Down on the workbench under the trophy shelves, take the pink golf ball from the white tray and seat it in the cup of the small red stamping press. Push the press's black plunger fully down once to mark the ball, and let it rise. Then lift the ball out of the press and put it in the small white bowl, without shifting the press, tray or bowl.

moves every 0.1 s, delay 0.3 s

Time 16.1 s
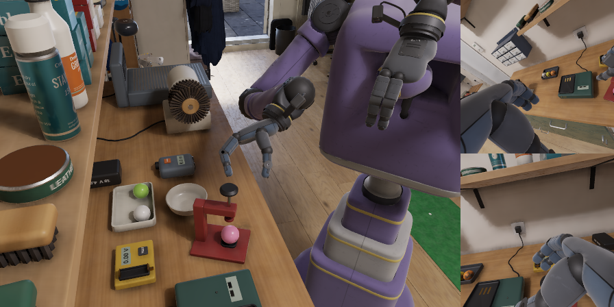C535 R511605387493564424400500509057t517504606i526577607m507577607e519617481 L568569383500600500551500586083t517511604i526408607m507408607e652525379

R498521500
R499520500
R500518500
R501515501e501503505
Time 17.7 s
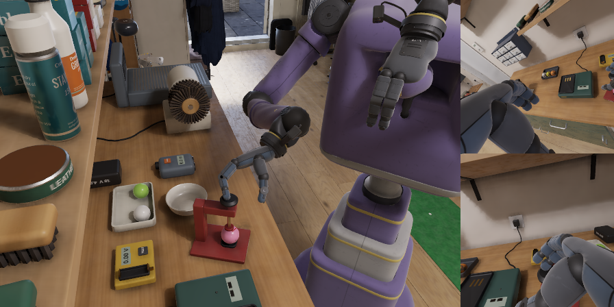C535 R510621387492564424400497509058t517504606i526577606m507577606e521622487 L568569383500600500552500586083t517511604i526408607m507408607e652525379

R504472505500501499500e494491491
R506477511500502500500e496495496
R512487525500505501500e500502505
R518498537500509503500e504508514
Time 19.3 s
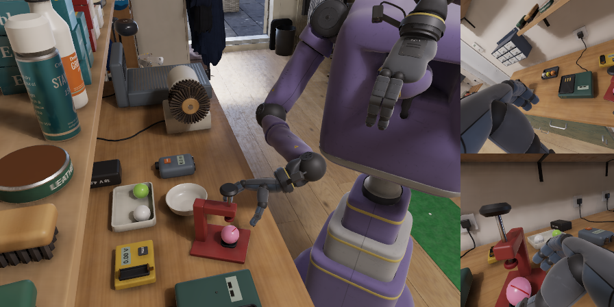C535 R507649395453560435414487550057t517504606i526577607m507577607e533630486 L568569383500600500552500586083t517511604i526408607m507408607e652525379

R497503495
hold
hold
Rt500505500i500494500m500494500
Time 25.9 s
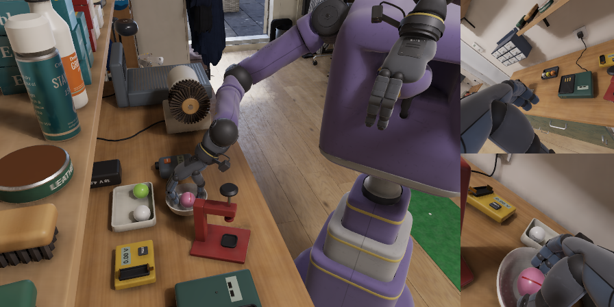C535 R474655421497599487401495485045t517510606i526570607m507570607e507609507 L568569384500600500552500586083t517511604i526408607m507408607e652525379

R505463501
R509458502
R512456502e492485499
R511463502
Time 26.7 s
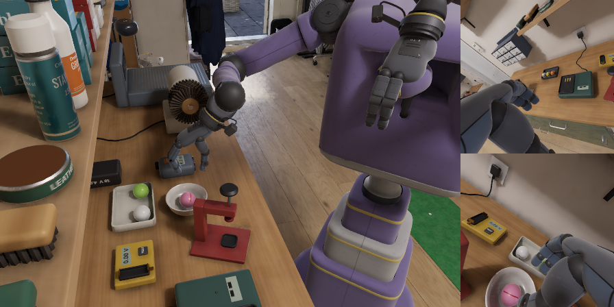C535 R478628422497599487401495485044t517510606i526570607m507570607e503600507 L568569384500600500551500586083t517511604i526408607m507408607e652525379

hold
hold
hold
hold
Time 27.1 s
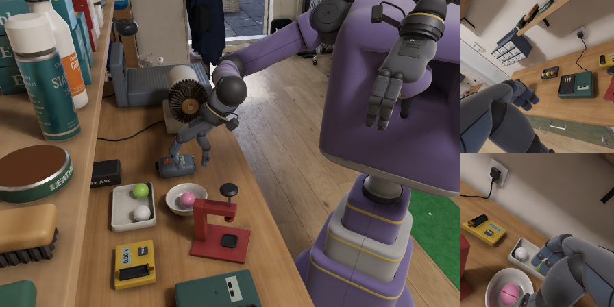C535 R478627422497599487401495485044t517510606i526570607m507570607e503600507 L568569384500600500552500586083t517511604i526408607m507408607e652525379

hold
hold
hold
hold
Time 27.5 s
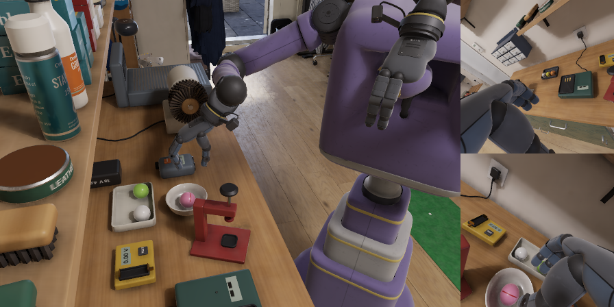C535 R478627422497599487401495485044t517510606i526570607m507570607e503600507 L568569384500600500552500586083t517511604i526408607m507408607e652525379

hold
hold
hold
hold
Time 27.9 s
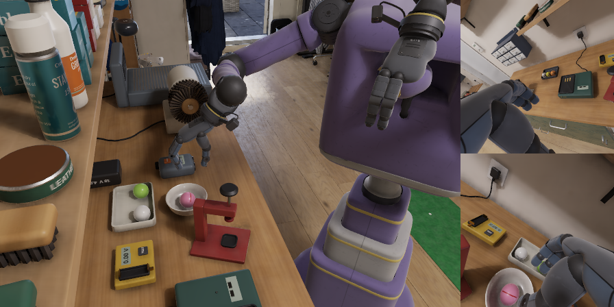C535 R478627422497599487401495485044t517510606i526570607m507570607e503600507 L568569384500600500552500586083t517511604i526408607m507408607e652525379

done
